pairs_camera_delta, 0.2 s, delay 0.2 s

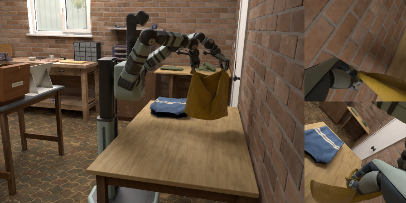R 256 -186 1728, -1 97 26, 41 -23 88, 0, tips 12 35 103, 14 43 104, 6 37 53, -8 36 47. L 456 -193 1763, 7 98 21, -84 -5 54, 0, tips 12 -38 105, 19 -45 106, 4 -38 103, -11 -38 102. Base. Camera 1438, 2 -97 -26

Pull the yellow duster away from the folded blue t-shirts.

R: position x=+0 y=+0 z=+0 grip=+1 thumb thumb_x=+4 thumb_y=+28 thumb_z=-16 index index_x=+6 index_y=-26 index_z=-17 middle middle_x=+0 middle_y=+0 middle_z=+0 ring ring_x=+0 ring_y=+0 ring_z=+1 | L: position x=+0 y=+0 z=+0 thumb thumb_x=+5 thumb_y=-33 thumb_z=-19 index index_x=-4 index_y=+23 index_z=-12 middle middle_x=+0 middle_y=+6 middle_z=-4 ring ring_x=+0 ring_y=+0 ring_z=+0 | base forward=-9 left=-28 turn_left=-1.3
